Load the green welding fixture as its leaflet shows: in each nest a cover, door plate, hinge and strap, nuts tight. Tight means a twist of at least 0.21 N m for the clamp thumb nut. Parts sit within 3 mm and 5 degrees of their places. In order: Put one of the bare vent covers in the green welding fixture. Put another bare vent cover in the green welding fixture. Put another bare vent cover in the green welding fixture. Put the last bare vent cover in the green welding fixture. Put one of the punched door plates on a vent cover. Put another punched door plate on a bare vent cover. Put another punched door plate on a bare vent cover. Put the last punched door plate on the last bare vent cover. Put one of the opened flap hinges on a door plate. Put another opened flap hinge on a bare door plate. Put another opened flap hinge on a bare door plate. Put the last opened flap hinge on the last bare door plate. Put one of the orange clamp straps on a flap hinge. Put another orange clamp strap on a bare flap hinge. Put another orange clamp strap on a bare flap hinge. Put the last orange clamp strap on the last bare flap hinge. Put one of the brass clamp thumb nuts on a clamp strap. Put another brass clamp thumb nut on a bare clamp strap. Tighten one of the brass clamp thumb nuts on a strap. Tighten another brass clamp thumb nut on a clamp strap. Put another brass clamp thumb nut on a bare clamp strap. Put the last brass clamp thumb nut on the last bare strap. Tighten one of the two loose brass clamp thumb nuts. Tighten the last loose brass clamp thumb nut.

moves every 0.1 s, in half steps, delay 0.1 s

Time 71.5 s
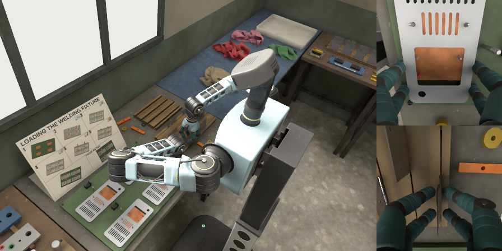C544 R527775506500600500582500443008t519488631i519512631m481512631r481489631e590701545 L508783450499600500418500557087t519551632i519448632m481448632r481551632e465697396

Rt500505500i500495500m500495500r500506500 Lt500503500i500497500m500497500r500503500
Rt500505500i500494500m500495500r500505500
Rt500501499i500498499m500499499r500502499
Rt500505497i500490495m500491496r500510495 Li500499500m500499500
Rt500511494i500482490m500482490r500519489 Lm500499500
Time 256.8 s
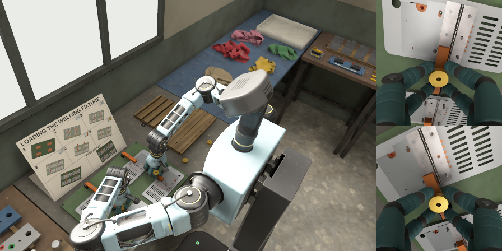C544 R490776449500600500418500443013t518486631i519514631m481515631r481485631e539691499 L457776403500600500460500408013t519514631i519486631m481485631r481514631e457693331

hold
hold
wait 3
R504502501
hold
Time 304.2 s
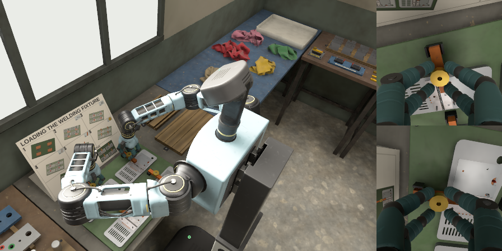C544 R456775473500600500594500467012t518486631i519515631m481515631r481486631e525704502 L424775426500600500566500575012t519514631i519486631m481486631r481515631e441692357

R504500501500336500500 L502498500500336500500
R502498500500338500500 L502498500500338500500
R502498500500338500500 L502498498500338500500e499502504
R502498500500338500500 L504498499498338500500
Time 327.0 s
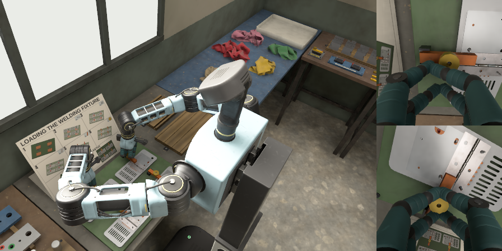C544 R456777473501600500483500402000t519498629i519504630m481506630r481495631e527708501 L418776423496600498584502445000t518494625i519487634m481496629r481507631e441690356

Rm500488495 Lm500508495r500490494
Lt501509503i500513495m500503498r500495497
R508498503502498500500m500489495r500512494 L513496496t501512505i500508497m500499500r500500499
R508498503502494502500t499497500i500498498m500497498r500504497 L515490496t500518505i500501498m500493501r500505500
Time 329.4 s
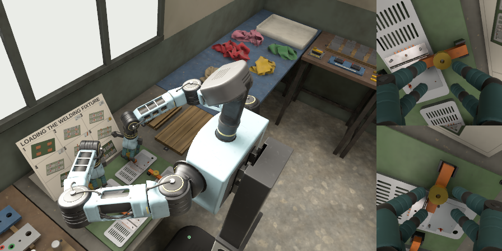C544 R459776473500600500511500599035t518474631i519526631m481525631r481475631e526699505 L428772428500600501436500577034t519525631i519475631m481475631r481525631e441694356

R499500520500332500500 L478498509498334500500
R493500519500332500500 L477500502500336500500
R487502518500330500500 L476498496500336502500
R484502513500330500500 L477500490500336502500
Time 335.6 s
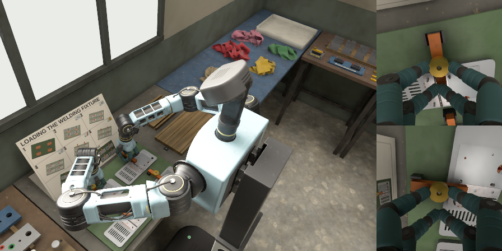C544 R453776469499600500579501439021t519482630i519518630m481505630r481495630e523706498 L426777422500600500583500556020t519518630i519481631m481495630r481505630e442692353

R494498511500600500500 L487496494500598500500
R496498513500596500500 L487496496500592500500
R498498512500590500500 L488496498500586500500
R498496510500566500500 L492496499502564500500
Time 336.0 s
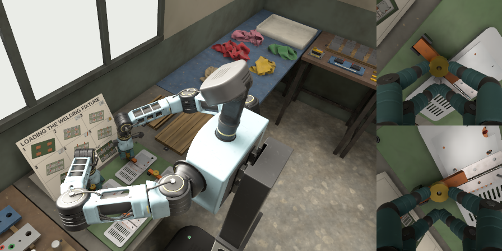C544 R452776471499600500542500409021t519482630i519518630m481505630r481495630e523706497 L424777421500600500599500512020t519518630i519481631m481495630r481505630e441692353

hold
L500496502502518500500
hold
hold
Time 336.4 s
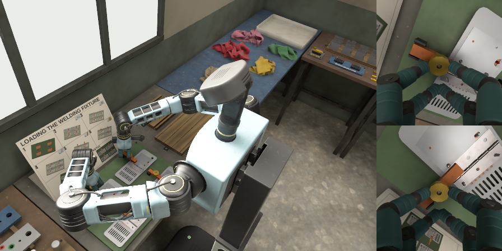C544 R451776472499600500515500401021t519482630i519518630m481505630r481495630e523707497 L423777421500600500599500486020t519518630i519481631m481495630r481505630e442692353

hold
R504498503500526500500 L499496506500526500500e498496510
R503498507500550500500 L495496507500550500500
R504498511500572500500 L494496511502570500500
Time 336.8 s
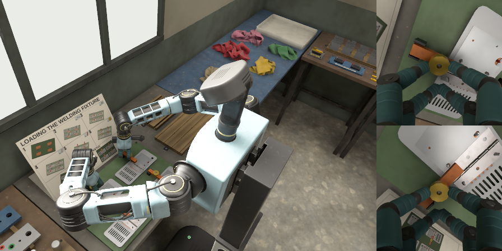C544 R451776472499600500513500401021t519482630i519518630m481505630r481495630e523707497 L423777421500600500599500483020t519518630i519481631m481495630r481505630e441692353

R504498513500576500500t500522491i501467482 L495496515502576500500
R505498509500560500500i501468482 L499496518502560498500
Ri501468482 L505496519502538498500
R506498503i501469482
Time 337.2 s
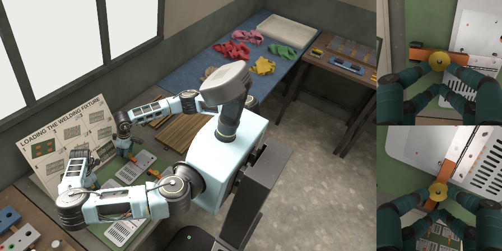C544 R451776473500600501479501402021t518480630i519517630m481505630r481495630e524708497 L420777420499600499587500451016t518516630i519484630m481495630r481505630e441691354

Ri501469483
R508498501t501523490i501469483
hold
R510498502498506500500
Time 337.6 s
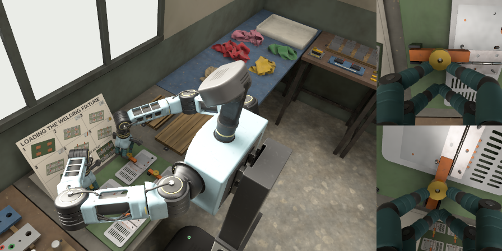C544 R451776474500600501471501404020t518480630i519516630m481505630r481495630e524708498 L419777420499600499583500445014t518516630i519485630m481495630r481505630e441691354

R512498504498526500500
R513498506498550500500
R517498509498568500500
R519498509498574500500
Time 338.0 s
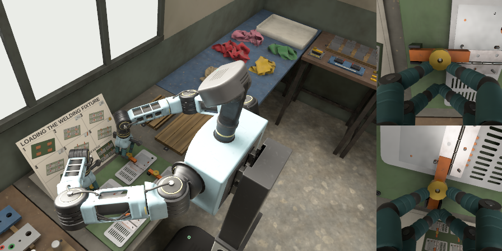C544 R451776474500600501462501407020t517480630i519516630m481505630r481495630e524708498 L419777420499600499583500445014t518516630i519485630m481495630r481505630e441691354

R519498505498558500500
hold
hold
hold
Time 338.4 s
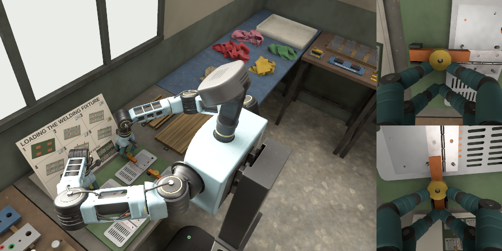C544 R452776476499600501436500423020t517480630i519516630m481505630r481495630e526709499 L419777420499600499583500445014t518516630i519485630m481495630r481505630e441691354

hold
hold
Rt501518493i500476489m500474484r500525484 Lt500484493i500524488m500524485r500477485
Rt501506498i500492497m500491496r500509496 Lt500494498i500509497m500509496r500492496
Rt500499500i500501500m500501500r500499500 Lt500501500i500499500m500499500r500501500
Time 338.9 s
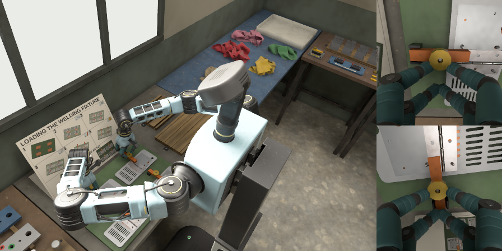C544 R452776476499600501434500425020t516480630i519517630m481505631r481495630e526709499 L419777420499600499583500445014t518516630i519485630m481495630r481505630e441691354

Rt501497500i500503500m500503500r500497500 Lt500503500i500497500m500497500r500503500
R508500499500502500500t500496500i500504500m500505500r500495500 Lt500505500i500494500m500495500r500504500
Rt501493500i500508500m500516500r500484500 Lt500511500i500488500m500484500r500516500
Rt502493500i500506500 Lt500510501i500486501m500484501r500516501
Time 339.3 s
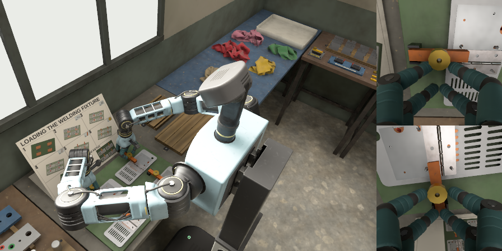C544 R453776475500600501433500425029t516476631i519521630m481509631r481490631e526709499 L420777420499600498583500445020t518520630i519484630m481491630r481509630e441691355

Rt502498501i500502501m500512500r500488500 Lt500509501i500484501
Rt501504501 Lt500503501i500489501r500507500
R502498498 Lt500497501i500500501m500497500r500503500
Rt500504500 Lt500495500i500505500
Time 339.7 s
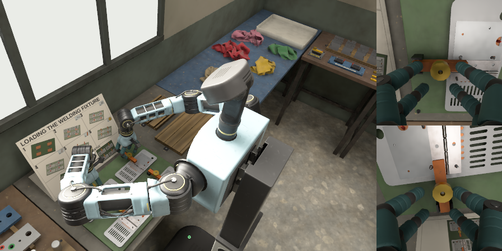C544 R454776476500600500433500426036t518474631i519525631m481523631r481477631e526709499 L422776424500600500583500444044t518530631i519469631m481477631r481524631e441691356

hold
L504498499500494500500i500503500
L510494500500460500500
L514492498500420500500
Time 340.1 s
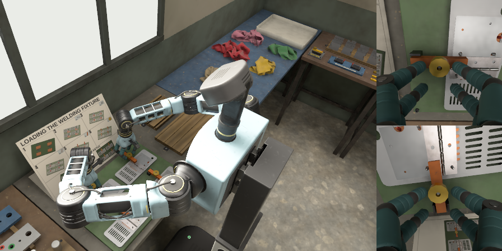C544 R453776475500600501433500426032t518476631i519524631m481524631r481476631e525709499 L421777422500600500584500445034t518525631i519474631m481475631r481524631e441691355

L519494495500388500500e501498492
L521496495500372500500e501500494
L522496500500366500500e501500496
L522498504500364500500e500502500
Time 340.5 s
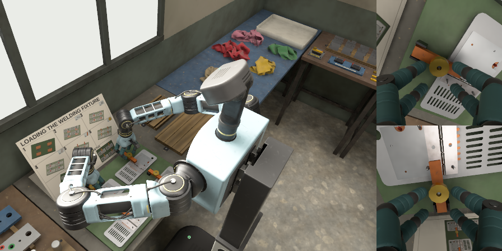C544 R453776475500600501433500426032t518476631i519524631m481524631r481476631e525709499 L424776422500600500600500497034t518525631i519475631m481475631r481524631e441691353

L521498506500362500500
L521500510500362500500
L520502512500362500500
L518504515500370500500
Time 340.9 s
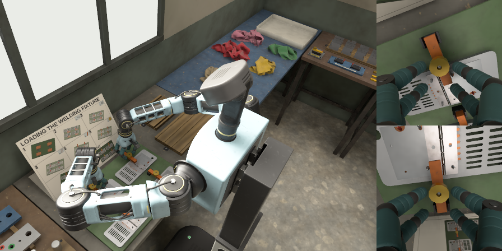C544 R453776475500600500433500426032t518476631i519524631m481524631r481476631e525709499 L426776423500600501577500564034t518525631i519475631m481475631r481524631e441692353

L512504512500402500500
L509502508
hold
hold
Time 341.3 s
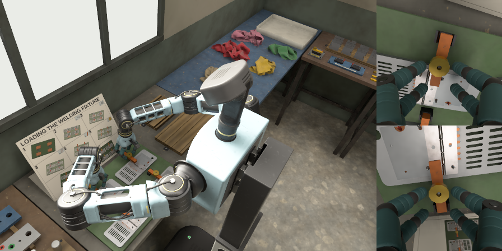C544 R453776475500600501433500426032t518476631i519524631m481524631r481476631e525709499 L428777424500600501536500593034t518525631i519475631m481475631r481524631e442693354

hold
hold
L502498500t500496500i500505500m500505500r500496500
hold
Lt500496500i500505500m500505500r500496500
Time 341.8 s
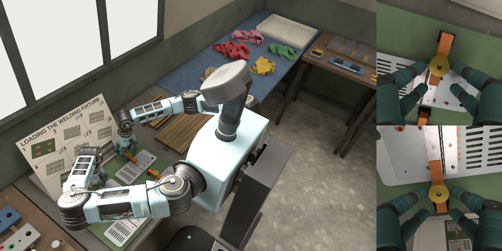C544 R453776475500600501433500426032t518476631i519524631m481524631r481476631e525709499 L428777424500600501535499594032t518524631i519475631m481476631r481524631e442693354

Lt500496500i500505500m500505500r500496500
Lt500496500i500505500m500505500r500496500
Lt500501500i500500499m500505500r500496500
Li500500499m500505500r500496500
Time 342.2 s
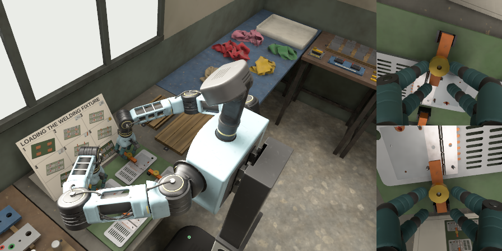C544 R453776475500600501433500426032t518476631i519524631m481524631r481476631e525709499 L428777425500600501535499594024t518520631i519480632m481482631r481519631e442693354

Lm500505500r500496500
Lm500505500r500496500
Lm500505500r500496500
Li500499500m500505500r500496500
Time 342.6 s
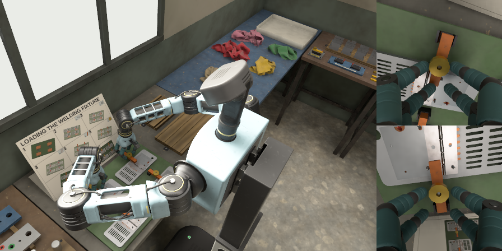C544 R453776475500600501433500426032t518476631i519524631m481524631r481476631e525709499 L428777424500600501535499594026t518522631i519479631m481489631r481514631e442693354

Lm500505500r500496500
Lm500505500r500496500
Lr500496500
Lr500496500
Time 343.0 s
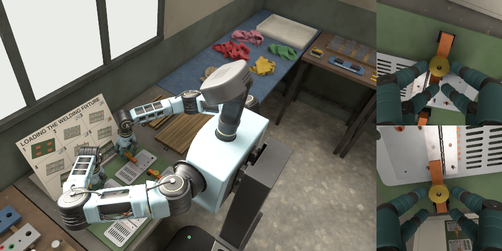C544 R453776475500600501433500426032t518476631i519524631m481524631r481476631e525709499 L428777425500600501535499594027t518522631i519478631m481494631r481510631e442693354

Lr500495500
Lt500495499i500508498m500509496r500493497
Lt500486495i500522492m500522487r500480488
Lt501500500i500501500m500503499r500498499
Lt500492498i500513496m500515492r500485493
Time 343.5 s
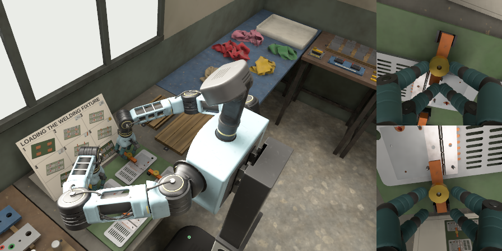C544 R453776475500600501433500426032t518476631i519524631m481524631r481476631e525709499 L428777424500600501535499594023t519520630i519480631m481495631r481507631e442693354

Lt500483493i500526488m500527482r500473483
Lt500477490i500534482m500534475r500466476
L502498500500504500500
L501498496500524500500r500466476
L499498492500546500500m500533475
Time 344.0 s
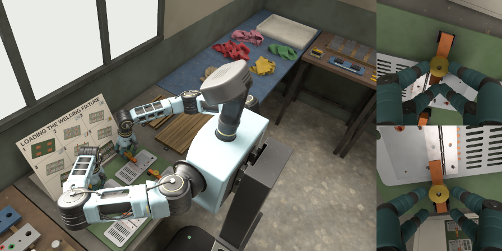C544 R453776475500600500433500426032t518476631i519524631m481524631r481476631e525709499 L428777424500600501537499593021t518518630i519481630m481496631r481506631e442693354

L498498489500566500500
L496498489500572500500
L497498491500556500500
hold
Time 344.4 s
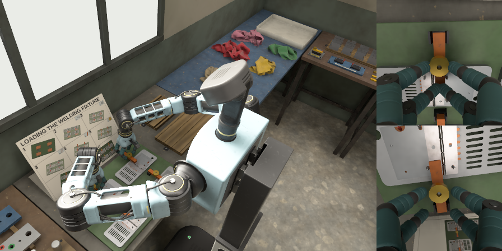C544 R453776475500600500433500426032t518476631i519524631m481524631r481476631e525709499 L427777423500600500563499578020t519518630i519481630m481496631r481506631e442693353

L500498498500516502500
hold
hold
hold
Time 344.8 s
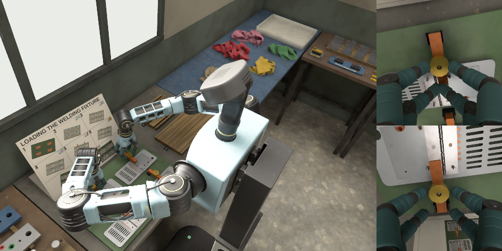C544 R453776475500600500433500426032t518476631i519524631m481524631r481476631e525709499 L427777423500600500571500571020t519518630i519482630m481496631r481506631e442693353

L498498498500524500500e497490506
L497498495500548500500
L493498493500570500500
L491496492500574500500
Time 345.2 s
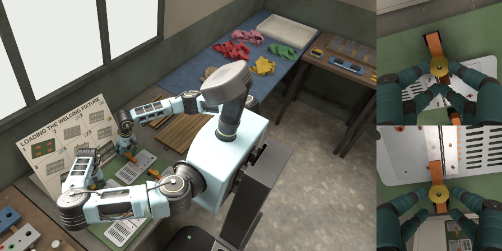C544 R453776475500600501433500426032t518476631i519524631m481524631r481476631e525709499 L427777422500600500579500561020t519518630i519482630m481496631r481506631e441692353

L495498495500558500500
hold
Li501533481
hold
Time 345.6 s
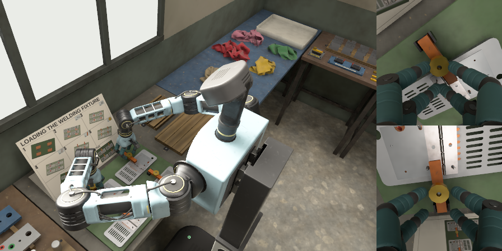C544 R453776475500600500433500426032t518476631i519524631m481524631r481476631e525709499 L425777422500600500593500536020t519518630i519482630m481496631r481506631e441691353

hold
L502498500500502500500i501533481
Li501533481
Li501533481
L502498500500506500500i502533482
L498498498500526500500i502533482
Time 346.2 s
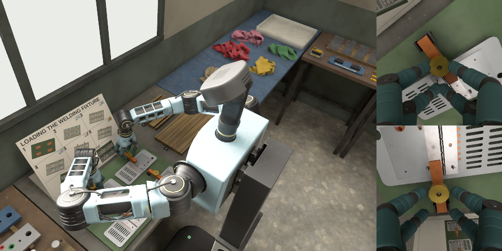C544 R453776475500600501433500426032t518476631i519524631m481524631r481476631e525709499 L425777422500600500594500535020t519518630i519482630m481496631r481506631e441691353

L494498497500550500500i502533481
L492498497500568500500i502533481
L490498498500574500500i502533481
L494498499500558500500i502533481
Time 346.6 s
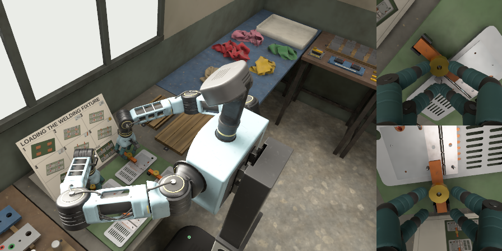C544 R453776475500600500433500426032t518476631i519524631m481524631r481476631e525709499 L424777421500600500599500512020t520518630i519482630m481496631r481506631e441691353

Li502533481
L500498500i502533481
Li502533481
Li503533481
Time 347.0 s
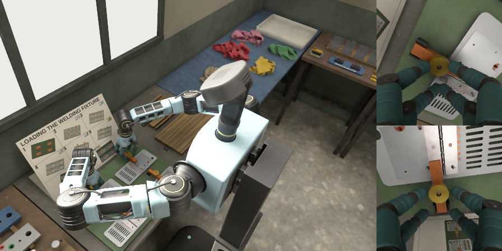C544 R453776475500600501433500426032t518476631i519524631m481524631r481476631e525709499 L423777421500600500600500492020t520518630i519482630m481496631r481506631e441691353

Li503533481
L502498500500506500500i503533481
L498498502500526500500i503533481
L496498501500550500500i503533481
L491498503500570500500i503533481
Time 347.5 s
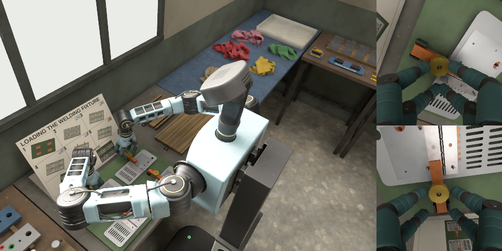C544 R453776475500600501433500426032t518476631i519524631m481524631r481476631e525709499 L423777421500600500599499487020t520518630i519482630m481496631r481506631e441691353

L491498505500576500500i503533481
L493498505500560500500i503533481
Li504533481
L498498498i504533481
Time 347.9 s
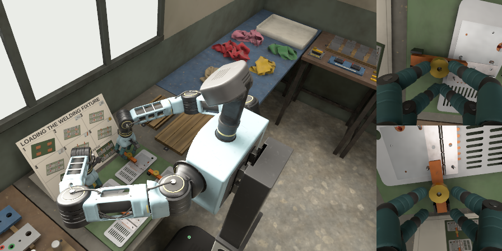C544 R453776476500600500433500426032t518476631i519524631m481524631r481476631e525709499 L422777423501600500589499454020t520518630i519482630m481496631r481506631e441691354

Li504532482
Li504532482
Li504532482
R502498498500494500500 Lt499484494i502525488m500526483r500474484
R499498494500460500500 Lt499494498i501509497m500510495r500490495
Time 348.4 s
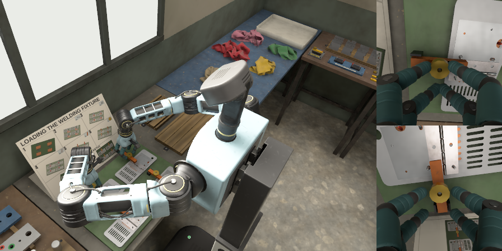C544 R453776476500600500433500426032t518476631i519524631m481524631r481476631e525709499 L422777423501600500587499450020t520518630i519482630m481496631r481506631e441691355

R496496489500422500500 Lt500501500i500499500m500499500r500501500
R495496483500390500500 Lt500503500i500497500m500497500r500503500
R495496481500372500500 Lt500505500i500496500m500495500r500505500
R497498481502366500500 Lt499508500i500492500m500482499r500515499
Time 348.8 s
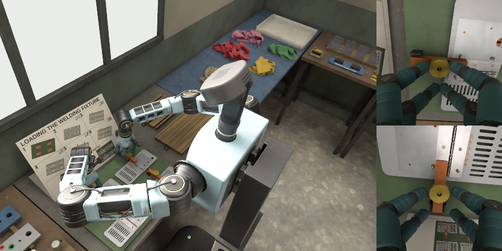C544 R452776474500600500459500409032t518476631i519524631m481524631r481476631e524708498 L422776422501600500586499450025t520521630i519480630m481494631r481508631e441691355

R501502482502370500500 Li500492501m500483500r500514500
R502500486500404502500 Lt499501501i500498501r500511500
Lt500497501i500502501
hold
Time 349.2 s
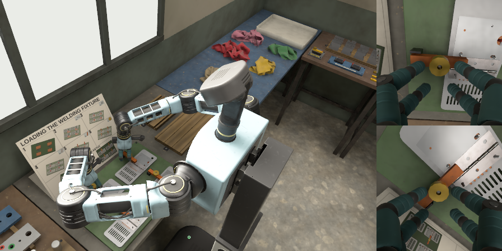C544 R451776471499600501524501403032t518476631i519524631m481524631r481476631e523707497 L421777422501600500587499450039t519528631i519473631m481478631r481521631e441691354

R502500498500492500500 Lt500498500i500502500
hold
hold
R504498501
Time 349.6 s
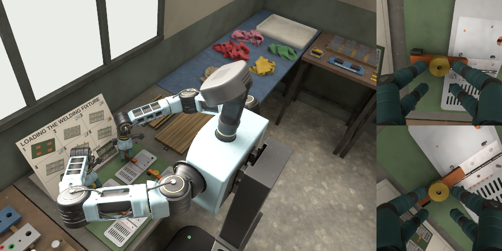C544 R451776471499600500534500406032t518476631i519524631m481524631r481476631e523707497 L421777422501600500587499450033t519524631i519475631m481476631r481524631e441691354

Rt500506500i500494500m500495500r500505500
hold
Rt500506500i500494500m500495500r500505500
Rt500500499i500499500m500495500r500505500
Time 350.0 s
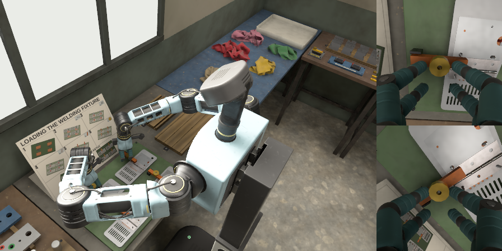C544 R452776471499600500534501406025t518480632i519520632m481520631r481480631e523707497 L421777422501600500587499450032t519524631i519476631m481476631r481524631e441691354

Rm500495500r500505500
Rm500495500r500505500
Rm500495500r500505500
Rm500495500r500505500
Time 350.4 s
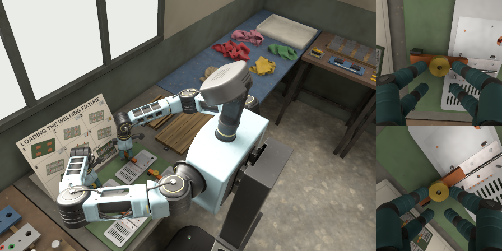C544 R452776471499600500534501406026t518479631i519520632m481515631r481485631e523707497 L421777422501600500587499450032t519524631i519476631m481476631r481524631e441691354

Rm500495500r500505500
Rm500495500r500505500
Rm500495500r500505500
Rm500495500r500505500
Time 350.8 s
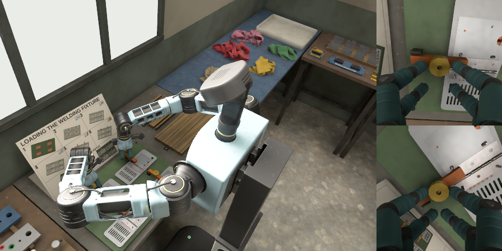C544 R452776471499600500534500406026t518479631i519520632m481509631r481491631e523707497 L421777422501600500587499450032t519524631i519476631m481476631r481524631e441691354

Rt500504499i500492497m500494497r500506497
Rt500513496i500478491m500482490r500518490
Rt500521491i500467483m500471480r500528480
Rt500523489i500465480m500469477r500531478
R502498502500502500500t500523489i500465480
R501498504500522500500
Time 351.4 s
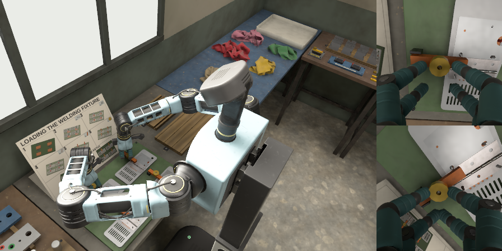C544 R452776471499600500534500406021t518481630i519518631m481505630r481495630e523707497 L421777422501600500587499450032t519524631i519476631m481476631r481524631e441691354

R501498508500546500500t500522490
R500498512500566500500
R502498512500574500500
R502498511500558500500
